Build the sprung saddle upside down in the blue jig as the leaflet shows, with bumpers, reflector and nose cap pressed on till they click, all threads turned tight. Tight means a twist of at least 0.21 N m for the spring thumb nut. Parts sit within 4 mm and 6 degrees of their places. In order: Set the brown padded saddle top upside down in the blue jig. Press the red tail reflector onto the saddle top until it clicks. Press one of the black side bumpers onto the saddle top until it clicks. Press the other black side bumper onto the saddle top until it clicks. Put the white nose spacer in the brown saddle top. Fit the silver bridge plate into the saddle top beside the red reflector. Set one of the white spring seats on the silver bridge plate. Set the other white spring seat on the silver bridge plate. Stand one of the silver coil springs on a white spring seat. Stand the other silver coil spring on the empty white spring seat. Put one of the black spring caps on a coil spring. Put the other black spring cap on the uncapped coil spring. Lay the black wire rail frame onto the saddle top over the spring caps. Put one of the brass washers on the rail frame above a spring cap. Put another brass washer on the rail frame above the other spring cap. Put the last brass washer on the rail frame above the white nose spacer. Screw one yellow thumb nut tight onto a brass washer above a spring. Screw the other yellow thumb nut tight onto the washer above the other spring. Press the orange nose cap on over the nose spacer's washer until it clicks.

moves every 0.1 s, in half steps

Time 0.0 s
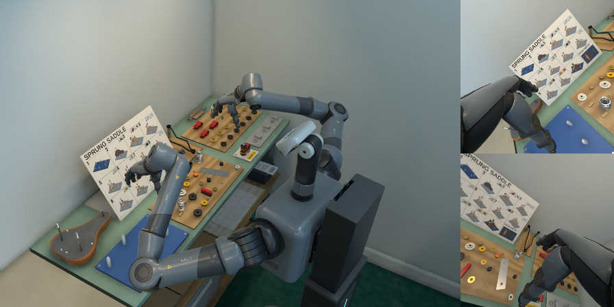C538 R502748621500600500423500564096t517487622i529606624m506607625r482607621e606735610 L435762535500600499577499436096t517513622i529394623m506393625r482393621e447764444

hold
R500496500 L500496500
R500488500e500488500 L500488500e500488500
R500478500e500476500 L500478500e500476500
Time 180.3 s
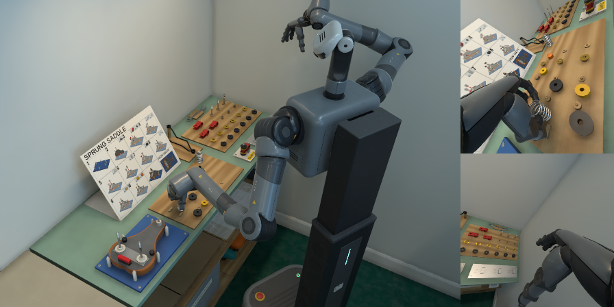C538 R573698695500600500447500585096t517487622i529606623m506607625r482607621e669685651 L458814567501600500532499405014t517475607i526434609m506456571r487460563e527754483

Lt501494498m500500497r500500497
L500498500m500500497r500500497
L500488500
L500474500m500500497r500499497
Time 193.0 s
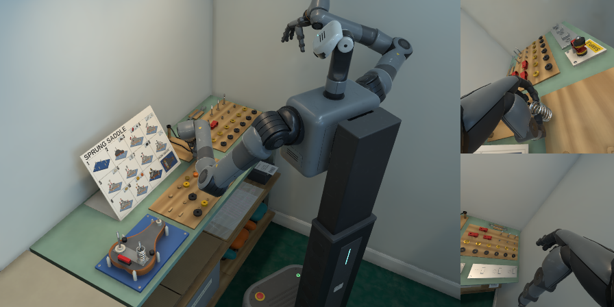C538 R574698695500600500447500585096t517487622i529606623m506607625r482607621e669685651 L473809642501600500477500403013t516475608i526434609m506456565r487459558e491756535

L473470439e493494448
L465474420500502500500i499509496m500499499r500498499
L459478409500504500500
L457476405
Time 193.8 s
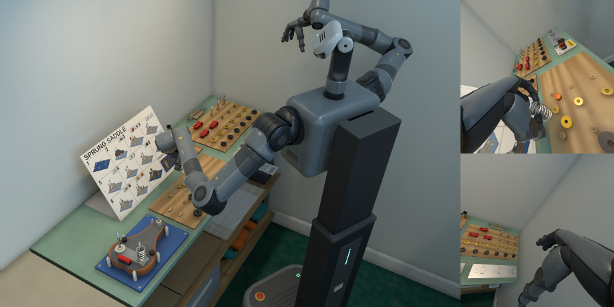C538 R573698695500600500447500585096t517487622i529606623m506607625r482607621e669685651 L456798605500600501473501404014t516475608i526434609m506455563r486457556e489748504

L456476403498502498500
L456476403498504498500
L454476403
L454476403500502500500
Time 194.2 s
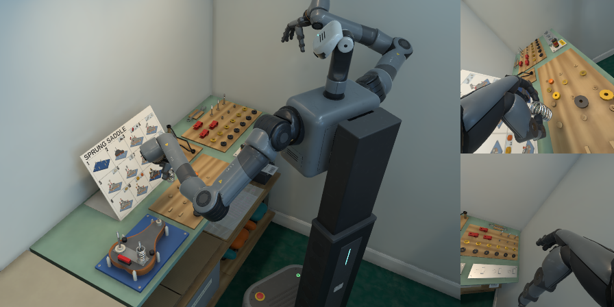C538 R573698695500600500447500585096t517487622i529606623m506607625r482607621e669685651 L446792583501600500471500404014t516475608i526434609m506455563r486457556e491741492

L454476403500502500500
L456476403498504498500
L456476403
L457476405500502500500
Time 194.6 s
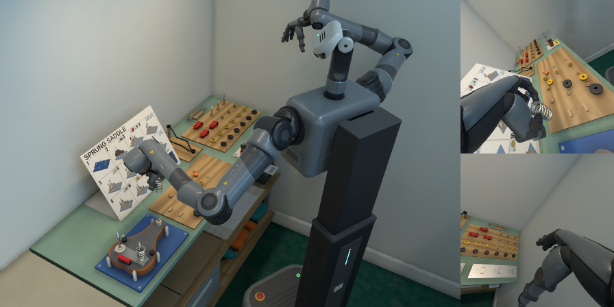C538 R573698695500600500447500585096t517487622i529606623m506607625r482607621e669685651 L437787562501600500469501405014t516475608i526434609m506455563r486457556e493736484

L456476403500502500500
L456476403498504500500
L454474403
L457476405498502498500
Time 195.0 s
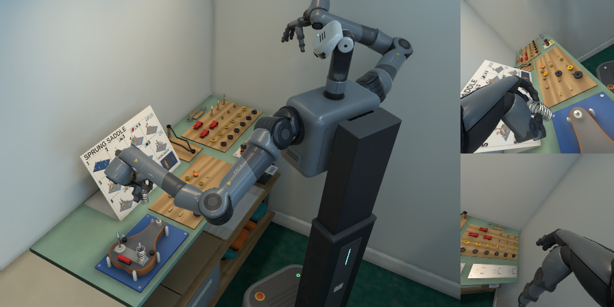C538 R573698695500600500447500585096t517487622i529606623m506607625r482607621e669685651 L427781541500600501467501406014t516475608i526434609m506455563r486457556e494731480

L457476405500502498500
L456476403500504500500
L457474405
L457476409498502500500
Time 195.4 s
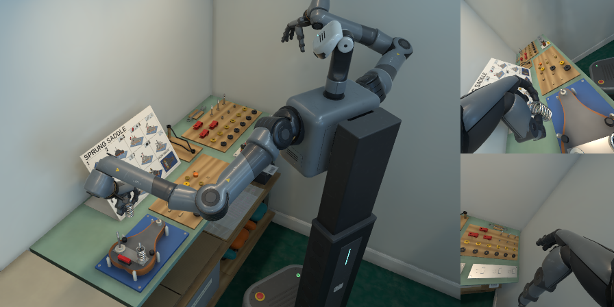C538 R573698695500600500447500585096t517487622i529606623m506607625r482607621e669685651 L417776520501600501465501406014t516475608i526434609m506455563r486457556e491726480

L463482420498502500500
L471492433
L480506460
L492520483
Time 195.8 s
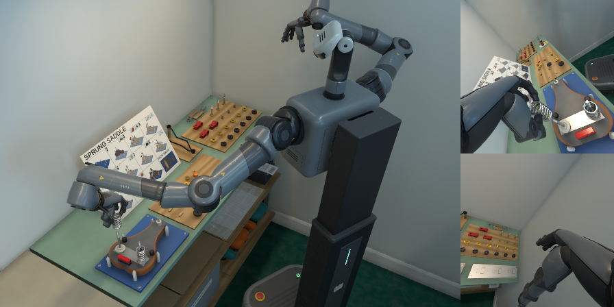C538 R573698695500600500447500585096t517487622i529606623m506607625r482607621e669685651 L411774505501600501464501407014t516475608i526434609m506455563r486457556e485722483

L497518496
L500510498
L500504500
hold
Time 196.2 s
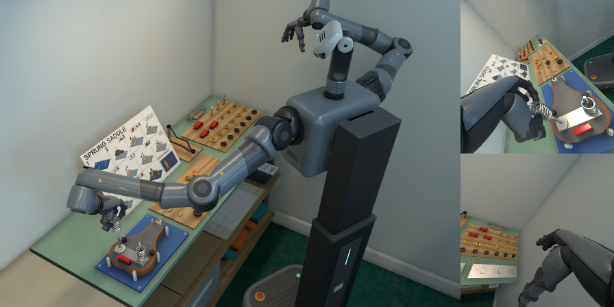C538 R573698695500600500447500585096t517487622i529606623m506607625r482607621e669685651 L410777505501600500464501407014t516475608i526434609m506455563r486457556e485723484

hold
hold
L502510500
L502520500
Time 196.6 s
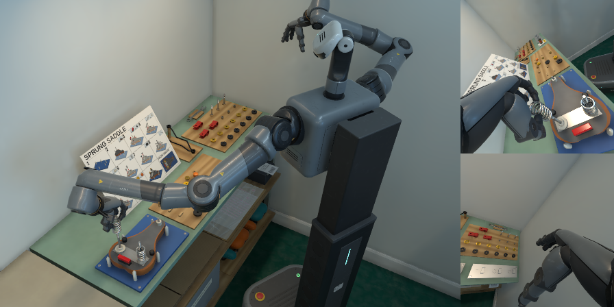C538 R573698695500600500447500585096t517487622i529606623m506607625r482607621e669685651 L411779505501600500464501407014t516475608i526434609m506455563r486457556e485723484

L502530500
L500538500
L500544500
L500544500t503494498
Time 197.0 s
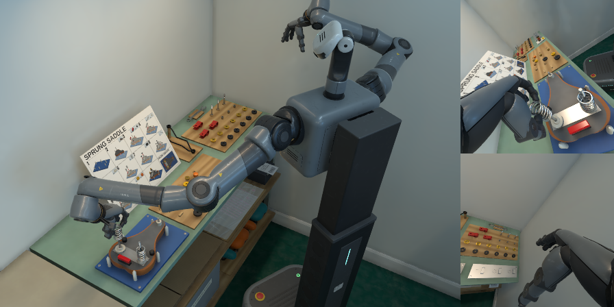C538 R573698695500600500447500585096t517487622i529606623m506607625r482607621e669685651 L411788505501600500464501407014t516475608i526434609m506455563r486457556e484726487

L500544500
L500544500
L500540500
L500536500
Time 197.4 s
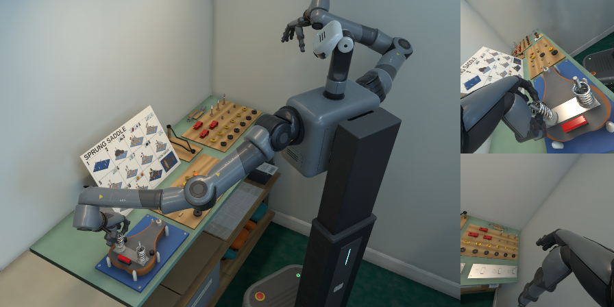C538 R573698695500600500447500585096t517487622i529606623m506607625r482607621e669685651 L411797505501600501464501407014t518475608i526434609m506455563r486457556e482729491

L500528500
L500518500t501495499i499507497
L500508500t500498500i500503499
Lt500501500i500499500
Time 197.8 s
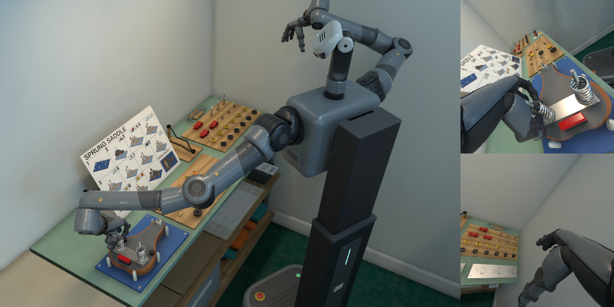C538 R573698695500600500447500585096t517487622i529606623m506607625r482607621e669685651 L410800505500600501464501407014t517476608i526434609m506455563r486457556e481730494

Lt500501500
Lt500502500i500498500
Lt500503500i500498500
Lt500504500i500497500
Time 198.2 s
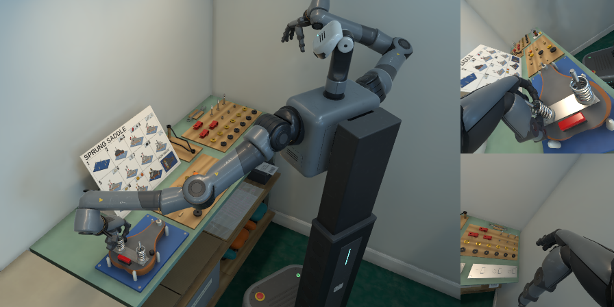C538 R573698695500600500447500585096t517487622i529606623m506607625r482607621e669685651 L410801505500600500464501407018t517478608i526431610m506455563r486457556e481730494

hold
Lt500500499i500498500m500501504r500502504
Lm500502507r500503506
Li500499499m500501508r500502507
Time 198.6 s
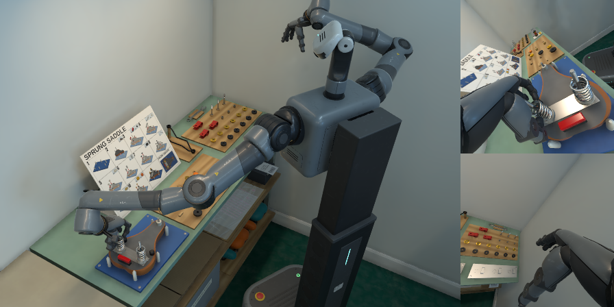C538 R573698695500600500447500585096t517487622i529606623m506607625r482607621e669685651 L410801505500600500464501407020t517479608i526429610m506457568r487459561e481730494

Lt500499500m500500507r500501506
Lm500499505r500500505
hold
Lm500500502
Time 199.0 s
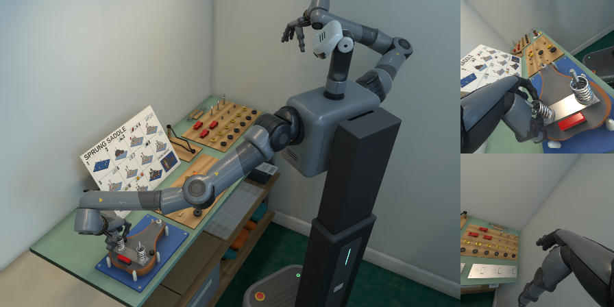C538 R573698695500600500447500585096t517487622i529606623m506607625r482607621e669685651 L410801505500600500464501407020t517479608i526429609m506456574r487460566e481730494

L500496500
L500482500
L502464500t500503500i500497500
L506450501t500506500i501494500
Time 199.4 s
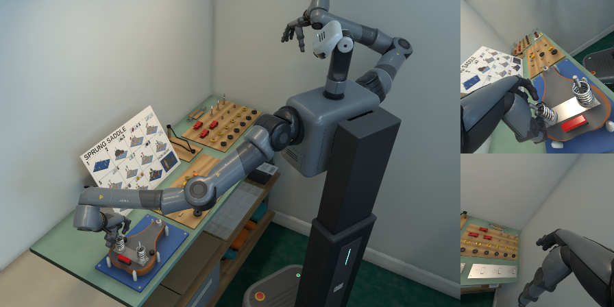C538 R573698695500600500447500585096t517487622i529606623m506607625r482607621e669685651 L411795505500600500464500407021t517480608i526427609m506456575r487460566e483729491

L516448502500502500500e525484458
L547464502500508500500
L576484508500514500500
L590506524500518500500
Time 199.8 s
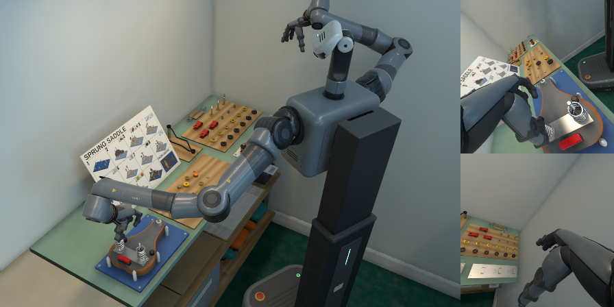C538 R573698695500600500447500585096t517487622i529606623m506607625r482607621e669685651 L422789506500600499457499410028t517484608i527423609m506456575r487460566e493728479

L591520544502518498500
L585530561502520498500
L577534574502522498500e533516487
L567534580500520498500
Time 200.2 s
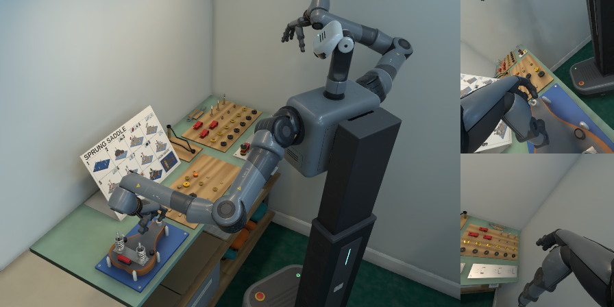C538 R574698695500600500447500585096t517487622i529606623m506607625r482607621e669685651 L440795520500600500444500417028t517485608i527423609m506456575r487460566e504732473

L566532580500518498500
L566532582502518500500
L564532582502518500500
L564530584500518500500
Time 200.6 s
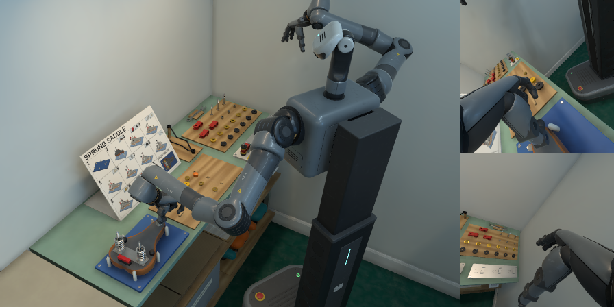C538 R574698695500600500447500585096t517487622i529606623m506607625r482607621e669685651 L455802538500600499433500426028t517485608i527423609m506456575r487460566e506736474

L564530582500518500500
L564532580502518498500
L561530578502518498500
L554526571500518500500
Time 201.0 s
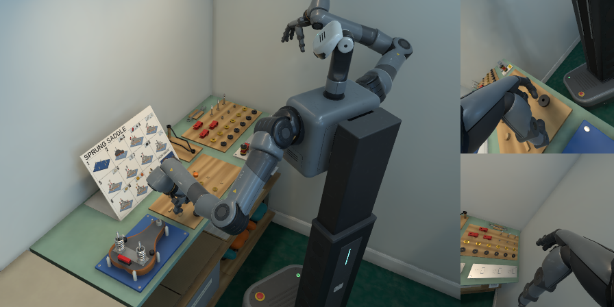C538 R573698695500600500447500585096t517487622i529606623m506607625r482607621e669685651 L468809556501600499423500436028t517485608i527423609m506456575r487460566e505741479

L546524558500514500500
L530526538502508500500
L515528518
L505520505
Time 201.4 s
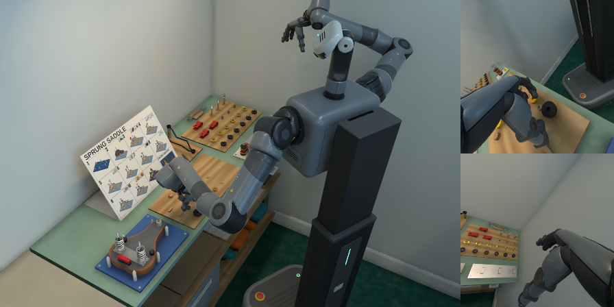C538 R574698695500600500447500585096t517487622i529606623m506607625r482607621e669685651 L474815563501600499420501440028t517485608i527423609m506456575r487460566e503745484

L502510502
L502504502500502500500
hold
hold
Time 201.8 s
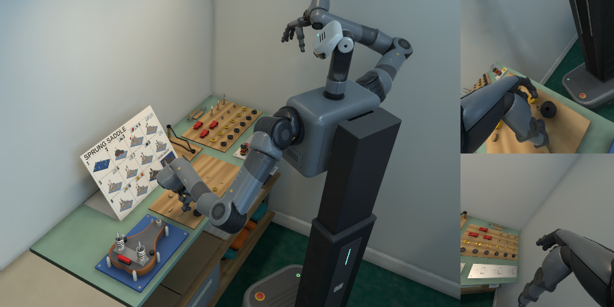C538 R573698695500600500447500585096t517487622i529606623m506607625r482607621e669685651 L474815563501600499420501440028t517485608i527423609m506456575r487460566e503746485

hold
hold
L505508491
L512518484500498502500
L512520484
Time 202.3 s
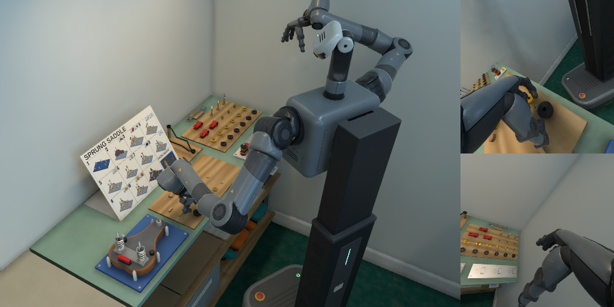C538 R573698695500600500447500585096t517487622i529606623m506607625r482607621e669685651 L475817562501600499420500440028t517485608i527423609m506456575r487460566e505746483

L507518491
L501518496
L500516498
L500510500
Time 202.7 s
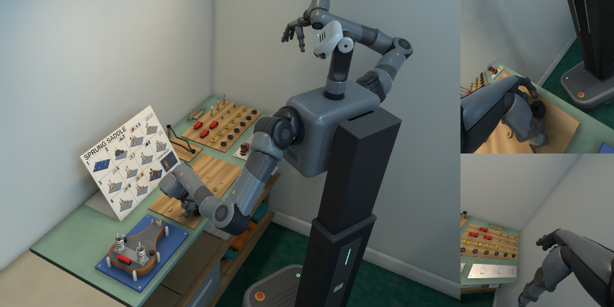C538 R573698695500600500447500585096t517487622i529606623m506607625r482607621e669685651 L476821560500600499420500440028t517485608i527423609m506456575r487460566e506746483

hold
hold
Lt500497500i500503500
Lt500495500i500505500
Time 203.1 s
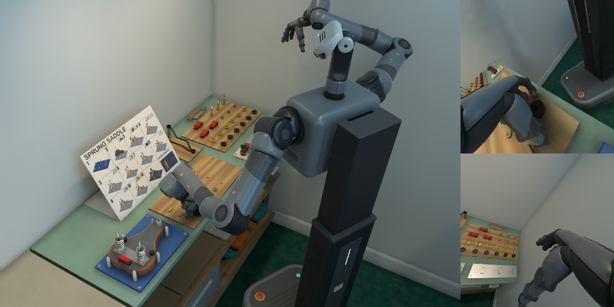C538 R574698695500600500447500585096t517487622i529606623m506607625r482607621e669685651 L476822560500600499420500440028t517484608i527423609m506456575r487460566e506746483

hold
Lt500496500i500505500
Li500505500
Lt500498500i500505500
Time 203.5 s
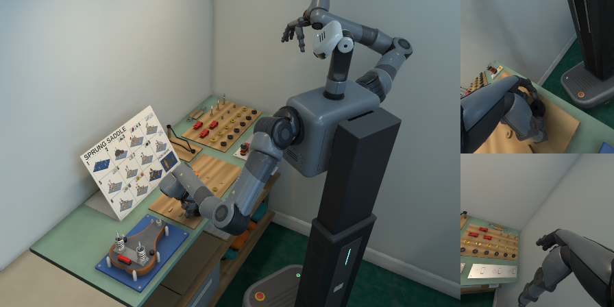C538 R573698695500600500447500585096t517487622i529606623m506607625r482607621e669685651 L476822560500600499420500440019t517479608i526429609m506456575r487460566e506746483

Lt500498500i500505500
Li500502500
Lt500499499i500502499
Lt501496498i500504498m500500497r500500497
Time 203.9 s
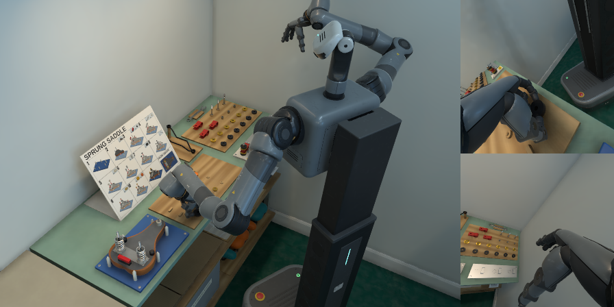C538 R573698695500600500447500585096t517487622i529606623m506607625r482607621e669685651 L476822560500600499420500440017t517478608i526432609m506456575r487460566e506746483

Lt501494498i500506497
Lm500500497r500500497
Lt500493499i499508498m500500497r500500497
Lm500500497r500500497
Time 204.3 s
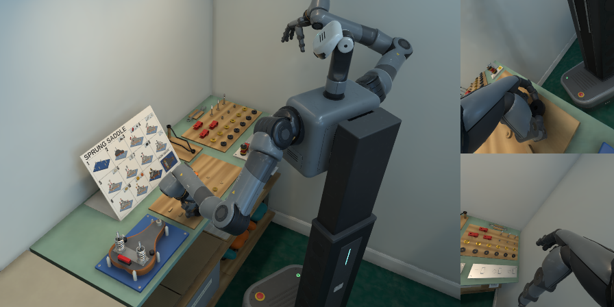C538 R573698695500600500447500585096t517487622i529606623m506607625r482607621e669685651 L476822560500600499420500440015t517477607i526433608m506456571r487459563e506746483

Lm500500497
L500498500m500500497r500500497
L500488500
L500474498t502493498i499508497m500500497r500499497
